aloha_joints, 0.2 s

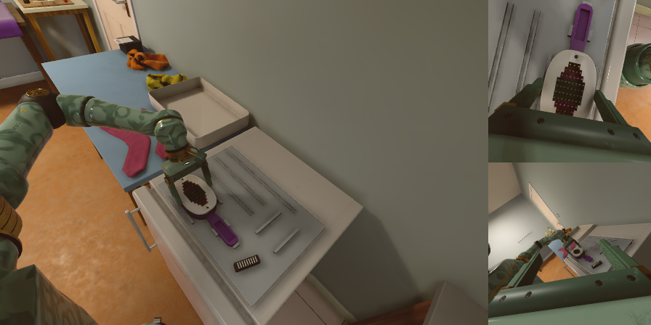R joints 21 56 20 128 -70 70 -29, 384 -196 335, 31 95 -5, 87 -30 -39, 110. L joints 92 76 -90 114 -101 79 -68, 428 328 46, 8 -41 -91, -98 -17 -1, 97. Torso joints 275. Camera 300 -51 613, 42 53 -74, 84 -54 10
[1.602, 1.323, -1.569, 1.988, -1.768, 1.384, -1.193, 0.88, 0.375, 0.979, 0.349, 2.227, -1.227, 1.222, -0.507, 1.00, 0.275]

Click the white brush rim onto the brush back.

[1.589, 1.321, -1.574, 1.983, -1.770, 1.368, -1.192, 0.79, 0.377, 0.980, 0.347, 2.227, -1.227, 1.223, -0.507, 1.00, 0.275]
